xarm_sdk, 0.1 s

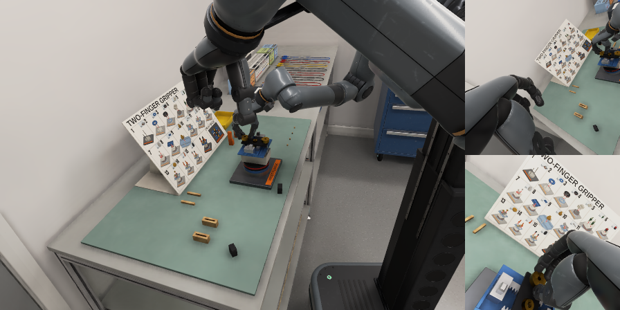R 488 -151 160, 7 -1 -100, 94 -34 6, 14, tips 13 29 123, 25 62 125, 6 58 124, -14 42 57. L 483 316 463, 0 0 -100, -70 71 0, 32, tips 17 -13 109, 27 -79 110, 6 -44 75, -13 -40 67. Base. Camera 424 713 660, 11 -83 -55, -99 -7 -9
right.set_servo_cartesian([487.5, -150.8, 160.2, 176.3, -0.9, 70.3])
right.set_gripper_position(126)
right.move_thumb(12.8, 29.1, 123.0)
right.move_index(24.8, 61.7, 125.3)
right.move_middle(5.6, 58.0, 123.7)
right.move_ring(-13.5, 42.5, 56.6)
left.set_servo_cartesian([482.6, 315.5, 463.3, -179.9, -0.2, -135.6])
left.set_gripper_position(279)
left.move_thumb(17.2, -13.3, 109.1)
left.move_index(26.9, -78.8, 110.2)
left.move_middle(5.6, -43.9, 74.7)
left.move_ring(-13.1, -40.2, 66.6)
base.move(0.0, 0.0, 0.0)

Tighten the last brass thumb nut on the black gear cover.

right.set_servo_cartesian([487.5, -148.6, 161.1, 176.3, -0.8, 66.8])
right.set_gripper_position(2)
right.move_thumb(26.8, 57.1, 113.0)
right.move_index(22.8, 43.7, 118.3)
right.move_middle(5.6, 49.0, 118.7)
right.move_ring(-13.4, 42.4, 56.1)
left.set_servo_cartesian([482.5, 316.7, 463.0, -179.8, -0.2, -135.6])
left.set_gripper_position(281)
left.move_thumb(17.2, -12.7, 109.5)
left.move_index(27.0, -78.6, 110.3)
left.move_middle(5.6, -43.9, 74.8)
left.move_ring(-13.3, -40.2, 66.7)
